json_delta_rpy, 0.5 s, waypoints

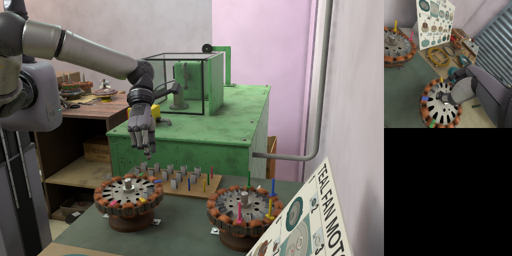R 517 -283 162, 18 -3 -98, -3 -100 2, 15, tips 12 20 105, 13 59 105, 6 37 62, -8 34 55. Base. Camera 712 -982 449, -13 94 -31, 99 13 -3

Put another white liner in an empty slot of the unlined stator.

{"arm": {"position": {"x": 24.1, "y": 116.9, "z": -95.6}, "rotation": {"roll": 1.2, "pitch": 0.4, "yaw": -6.9}, "thumb": {"thumb_x": 0.1, "thumb_y": -0.1, "thumb_z": 0.0}, "index": {"index_x": -0.1, "index_y": 0.1, "index_z": 0.0}, "middle": {"middle_x": -0.1, "middle_y": 0.0, "middle_z": -0.3}, "ring": {"ring_x": 0.0, "ring_y": 0.1, "ring_z": -0.6}}, "base": {"forward": 0.0, "left": 0.2, "turn_left": 0.0}}
